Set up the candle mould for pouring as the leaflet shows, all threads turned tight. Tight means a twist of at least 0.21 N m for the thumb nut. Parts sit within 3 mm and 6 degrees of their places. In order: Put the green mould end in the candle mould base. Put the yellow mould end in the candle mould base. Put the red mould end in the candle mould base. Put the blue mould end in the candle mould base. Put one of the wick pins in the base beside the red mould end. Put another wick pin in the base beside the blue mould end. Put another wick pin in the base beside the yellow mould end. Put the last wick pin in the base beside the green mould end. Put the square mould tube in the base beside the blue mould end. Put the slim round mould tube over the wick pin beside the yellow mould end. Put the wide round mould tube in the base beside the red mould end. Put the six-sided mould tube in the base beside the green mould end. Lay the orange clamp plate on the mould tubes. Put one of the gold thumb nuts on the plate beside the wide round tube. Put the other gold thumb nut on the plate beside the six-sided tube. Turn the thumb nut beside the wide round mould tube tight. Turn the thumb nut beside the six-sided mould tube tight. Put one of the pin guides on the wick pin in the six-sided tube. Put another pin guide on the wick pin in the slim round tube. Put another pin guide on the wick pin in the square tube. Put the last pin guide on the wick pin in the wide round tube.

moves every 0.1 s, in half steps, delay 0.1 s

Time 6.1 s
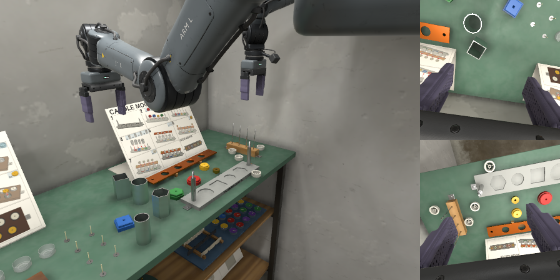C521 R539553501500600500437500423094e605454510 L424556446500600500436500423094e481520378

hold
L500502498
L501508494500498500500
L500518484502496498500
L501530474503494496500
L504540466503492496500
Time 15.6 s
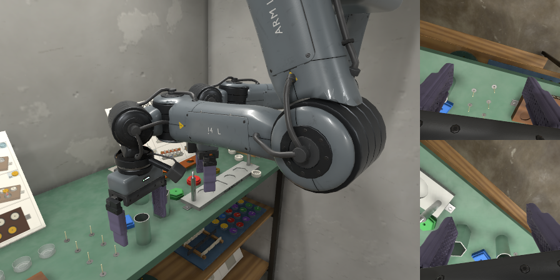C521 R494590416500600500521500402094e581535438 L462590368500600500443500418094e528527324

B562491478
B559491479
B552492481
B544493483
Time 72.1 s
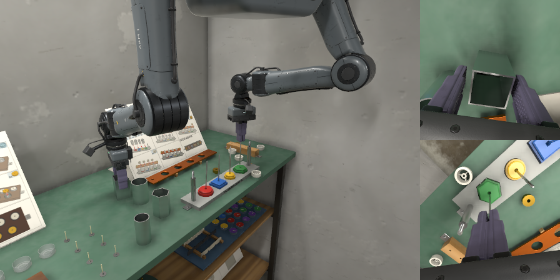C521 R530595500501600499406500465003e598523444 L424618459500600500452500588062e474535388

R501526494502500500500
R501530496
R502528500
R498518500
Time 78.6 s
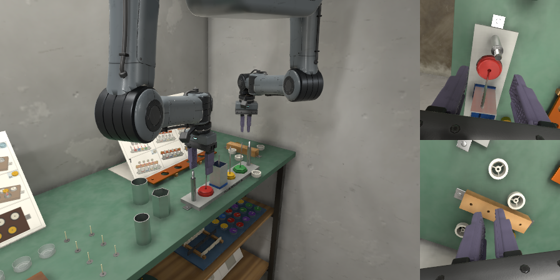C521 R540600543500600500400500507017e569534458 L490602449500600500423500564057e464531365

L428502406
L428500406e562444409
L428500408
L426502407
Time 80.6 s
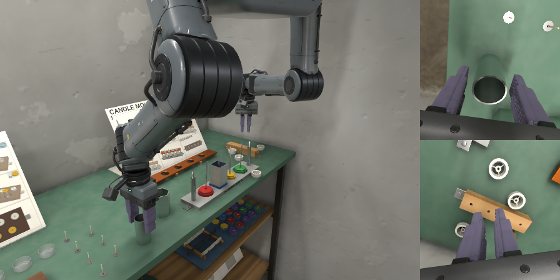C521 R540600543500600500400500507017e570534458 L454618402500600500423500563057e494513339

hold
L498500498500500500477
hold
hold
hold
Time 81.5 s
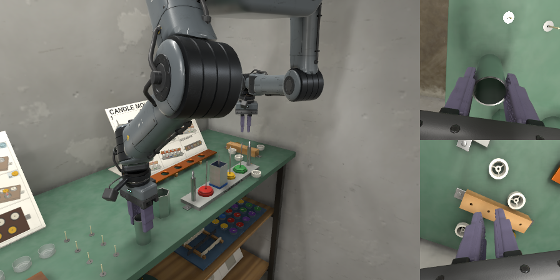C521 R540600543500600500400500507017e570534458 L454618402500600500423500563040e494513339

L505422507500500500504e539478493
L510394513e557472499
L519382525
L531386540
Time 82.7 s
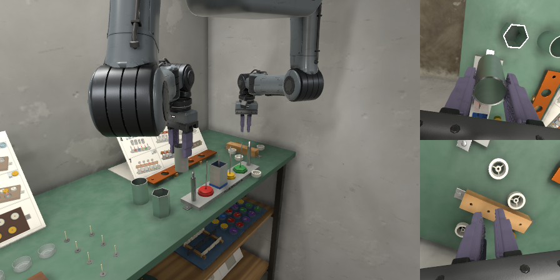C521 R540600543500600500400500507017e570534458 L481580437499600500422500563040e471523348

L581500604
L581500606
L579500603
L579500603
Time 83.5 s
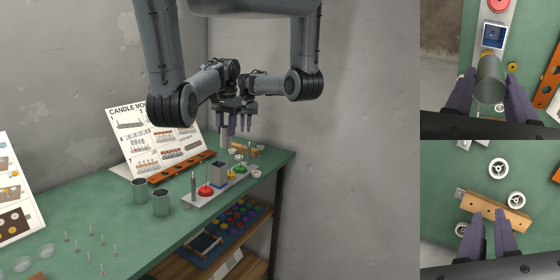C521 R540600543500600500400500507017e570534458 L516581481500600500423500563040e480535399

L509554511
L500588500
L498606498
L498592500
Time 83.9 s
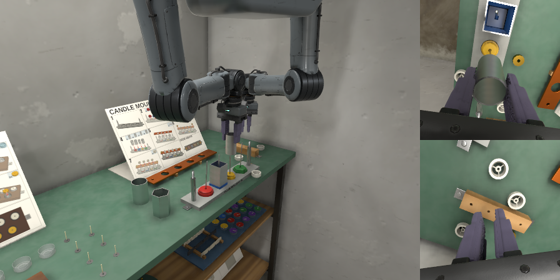C521 R540600543500600500400500507017e570534458 L519593485500600500422500563040e479534406

L498566500
L500534500
hold
hold
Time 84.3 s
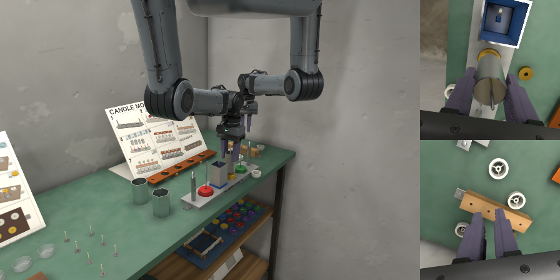C521 R540600543500600500400500507017e570534458 L519608485500600500423500563040e476534409

hold
L500510498
L500520498
L500522500
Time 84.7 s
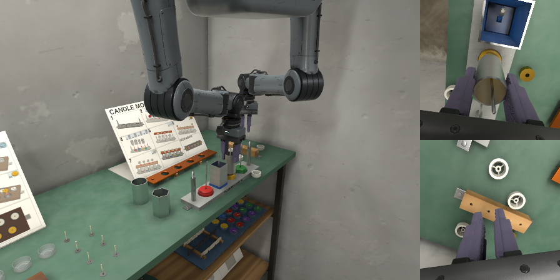C521 R540600543500600500400500507017e570534458 L519610485500600500423500563040e476534409

L500518500
L500512500
hold
hold
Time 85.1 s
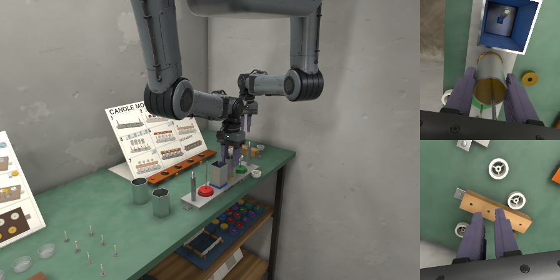C521 R540600543500600500400500507017e570534458 L519613485500600500423500563040e476533410

L500500500500502500510
L500500500500502500508
hold
hold
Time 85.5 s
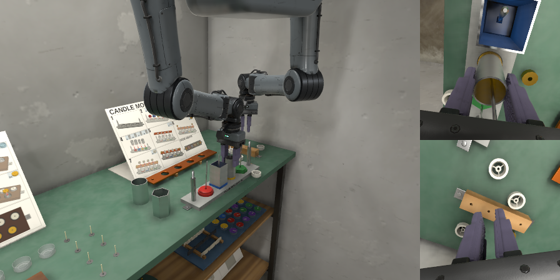C521 R540600543500600500400500507017e570534458 L519613485500600500423500564047e476533410

L500496500
L500472500
L500442500
L493412495
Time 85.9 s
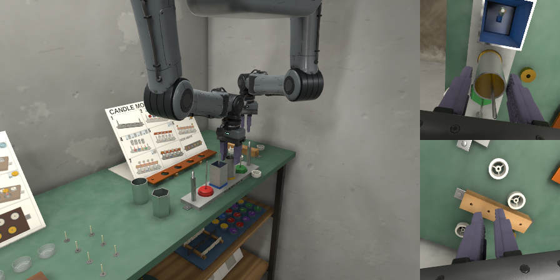C521 R540600543500600500400500507017e570534458 L519608485500600500423500564048e476533409

L477396489500498500520
L447410477500494500500
L420438463498492500500
L401482455498492500500
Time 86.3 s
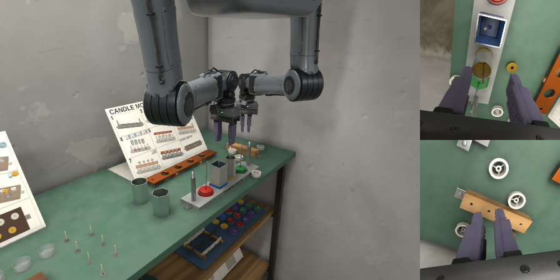C521 R540600543500600500400500507017e569534458 L511588482501600501421500562055e477535400

L391516451500490502500
L388532449500488502500
L390534449500488500500
L391536451500488500500
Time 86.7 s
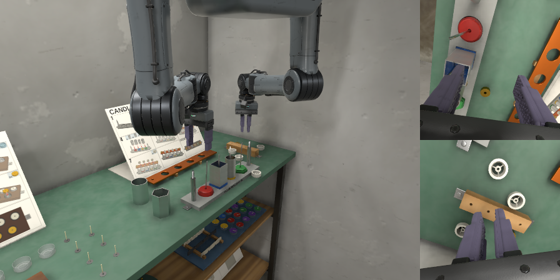C521 R540600543500600500400500507017e569534458 L487591471501600500417500555068e474535384

L391538451500488502500
L391536451500490502500
L391536451500490502500
L393536454500490500500
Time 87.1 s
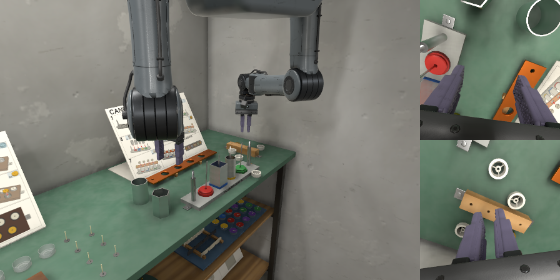C521 R540600543500600500400500507017e569534458 L463600460500600500412500548068e474533373

L399536456500490500500
L420530463500492502500
L445524475500496502500
L471512488
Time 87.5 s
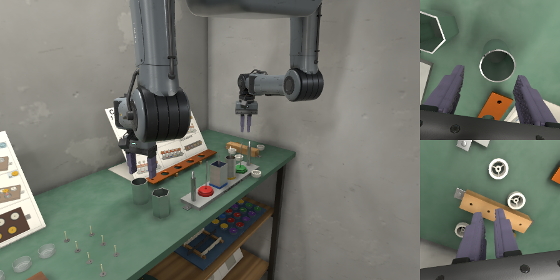C521 R540600543500600500400500507017e569534458 L443607451500600500409500542068e477533371

hold
hold
hold
L502524502500498500500
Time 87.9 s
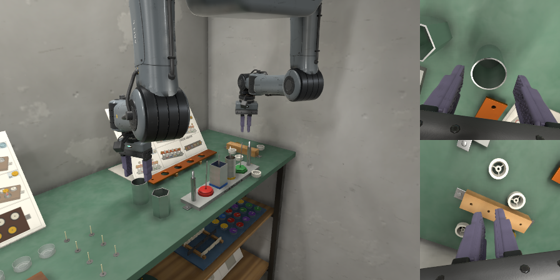C521 R540600543500600500400500507017e570534458 L441608451500600500409500542068e476533371

L502546502
L500546498
L502536498
L502522500
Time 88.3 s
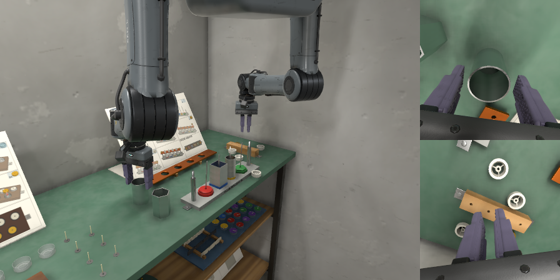C521 R540600543500600500400500507017e570534458 L441616451500600500409500541068e471533371

hold
hold
hold
L500500498498500500478
hold
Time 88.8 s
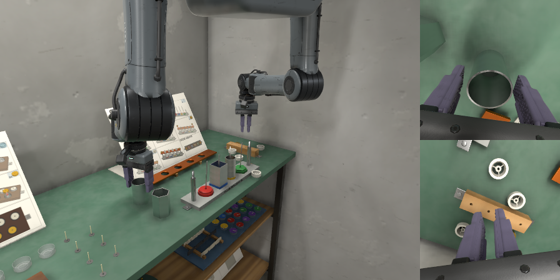C521 R540600543500600500400500507017e570534458 L442618451500600500409500541068e470533372

hold
hold
hold
hold
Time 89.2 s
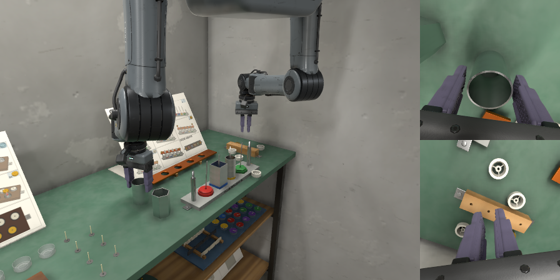C521 R540600543500600500400500507017e570534458 L442618451500600499409500541055e470533372

hold
hold
L500494502500500500494
L502472502
L504442501
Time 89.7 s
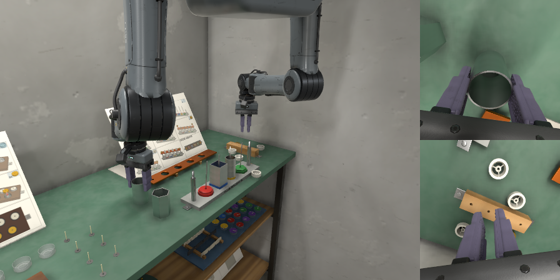C521 R540600543500600500400500507017e570534458 L442617451500600499409500541051e470533372

L510412501
L520392503
L536388505
L556396507
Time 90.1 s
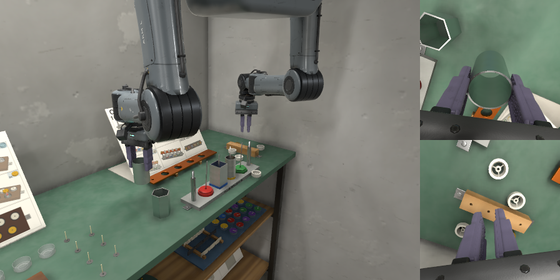C521 R540600543500600500400500507017e569534458 L445596451500600500409500541051e481532372

L581418513
L601446515500500500500
L615474515
L623492516
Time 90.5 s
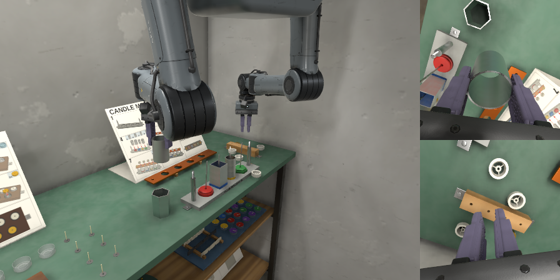C521 R540600543500600500400500507017e570534458 L464581454499600500409500541051e488531370

L623500518
L619504516
L597506511
L572512508
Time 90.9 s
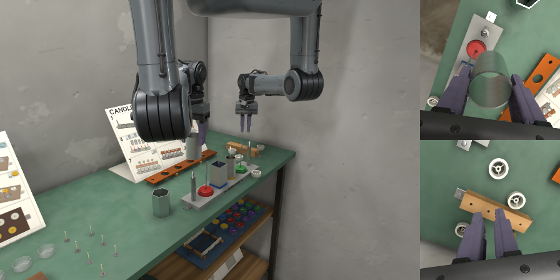C521 R540600543500600500400500507017e570534458 L489580457499600500409499541051e479532369

L538534505
L514560502
L502588500
L500602500
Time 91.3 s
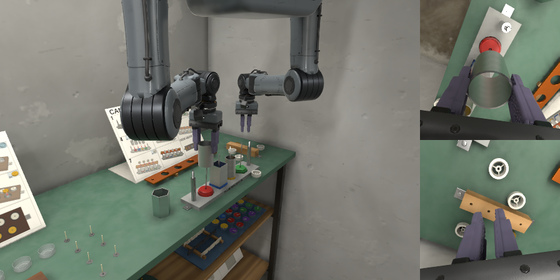C521 R540600543500600500400500507017e570534458 L497590458500600500409500541051e473533373

L498590500
L498564498
L500534498
hold
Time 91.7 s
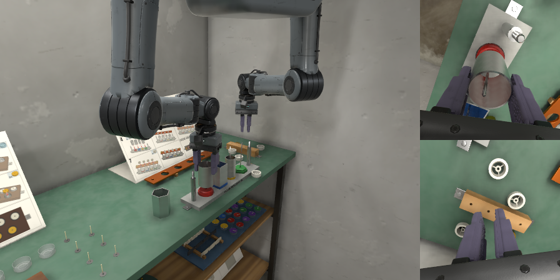C521 R540600543500600500400500507017e570534458 L496608458500600500409500541051e462534378

hold
hold
L498510500
L496520499
L496522499
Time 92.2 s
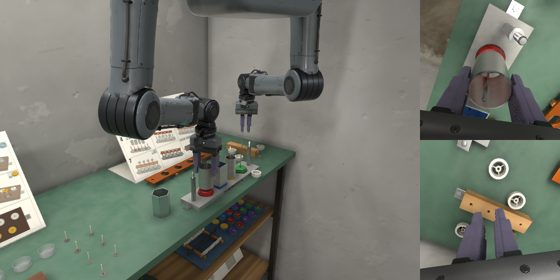C521 R540600543500600500400500507017e570534458 L496609458500600500409500541051e461534379

L500518500
L500512500
hold
hold
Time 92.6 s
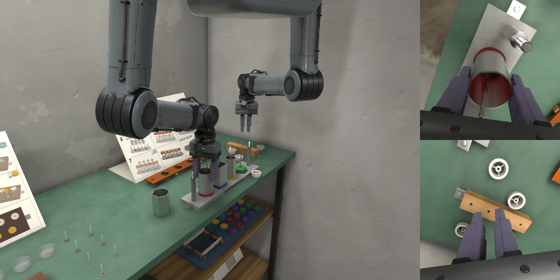C521 R540600543500600500400500507017e570534458 L496613458500600500409500541051e460534380

hold
L500502500500500500510
L500502500500500500509
hold
hold
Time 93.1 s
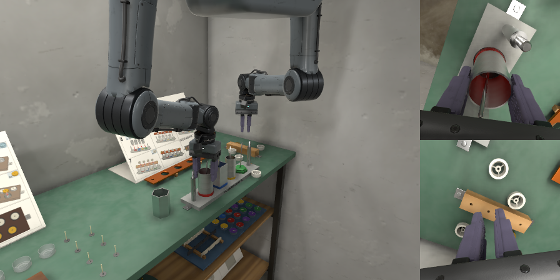C521 R540600543500600500400500507017e570534458 L496613458500600500409500541051e460534380

hold
hold
R494494499500494500500 L500484500
R482480498500482500500 L500460500
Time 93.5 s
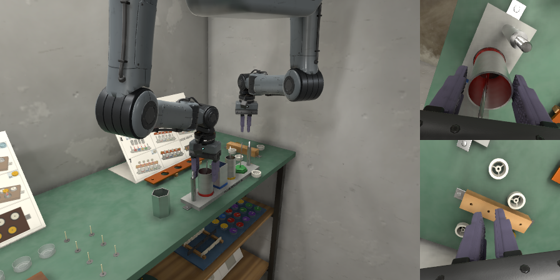C521 R540600543500600500400500506017e570534458 L496613458500600500409500541060e460534380

R468472496500466500500 L502432500
R458472496500450500500 L502406502
R452472496500440500500 L502406500
R448474493500438500500 L500426500
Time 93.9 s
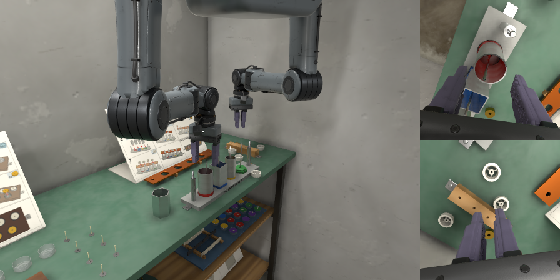C521 R533594542500600500403500476017e569534459 L496596458500600500409500541060e467534375

R452480494500448500500 L498456500
R460488495500462500500 L500482502
R474494499500476500500
R488498498 L500500500
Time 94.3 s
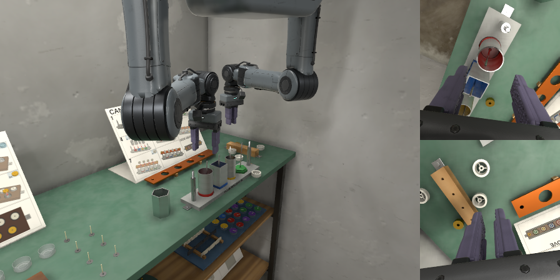C521 R523591541500600500417500444017e567535462 L496588458500600500409500541060e473533373

hold
hold
R500500500500500500500
B500497495
B499488481
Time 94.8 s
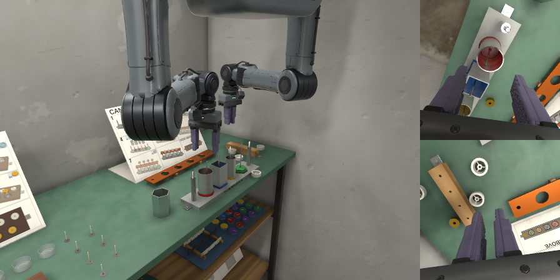C521 R522590541500600500419500442017e567535463 L496588458500600500409500541060e473533373

B498477464
B497470452
B497469450
B498474459
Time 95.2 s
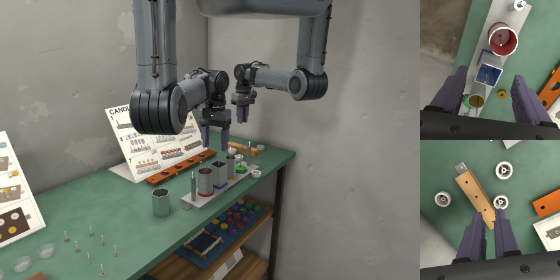C521 R541590546500600501414500450017e577535464 L507588466500600500413500550060e475533383

B499485476
hold
hold
hold
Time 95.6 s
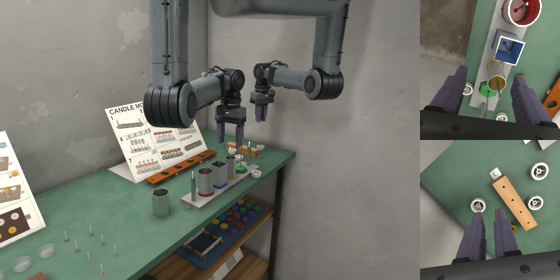C521 R558590549500600500410500457017e586535464 L517588472500600500418500557060e478533392

hold
hold
hold
L483496488500496500505
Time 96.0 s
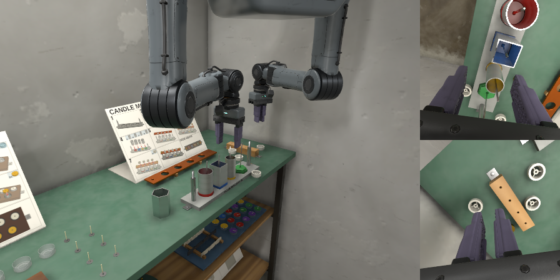C521 R556590548500600500410500457017e586535464 L516588471500600500417500556060e478533391

L461494473500492500500
L435500455500486500500
L419508443500478500500
L410514436500474500500
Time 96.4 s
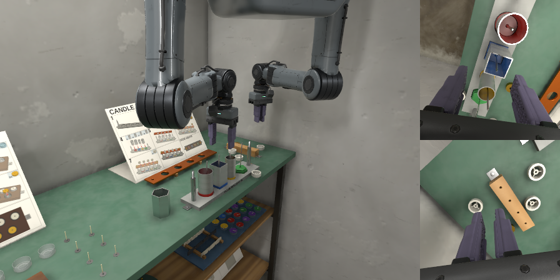C521 R556590548500600500410500457017e586535464 L508587466500600500414500551065e476531383

L408516435500472500500
L408516435500470502500
L407518437500468502500
L407522439502470500500
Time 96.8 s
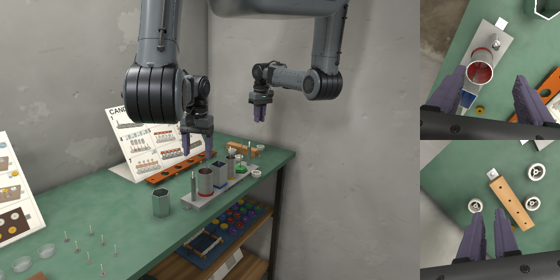C521 R556590548500600500410500457017e586535464 L487591451500600499405501532065e477522364

L411528438502472500500
L417544441500474502500
L430558452500478502500
L455558472
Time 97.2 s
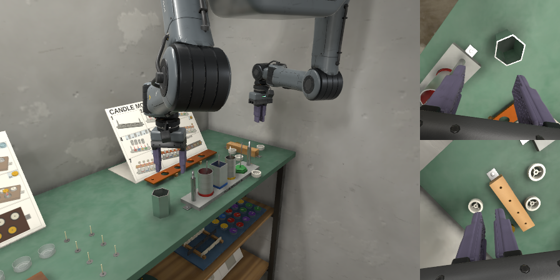C521 R556591548500600500410500457017e586535464 L468598437501600500401500510065e494515357

L480548487
L492528497
L498508502500498500500
L502500500
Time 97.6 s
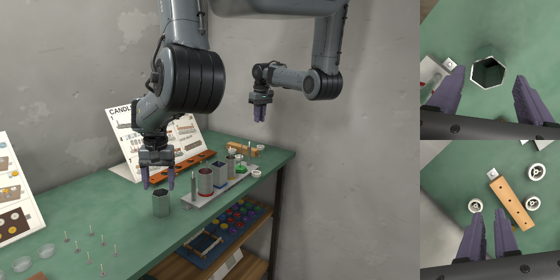C521 R556590548500600500410500457017e586535464 L461608433500600500400500505065e491516358

hold
hold
hold
L502522500500502500500
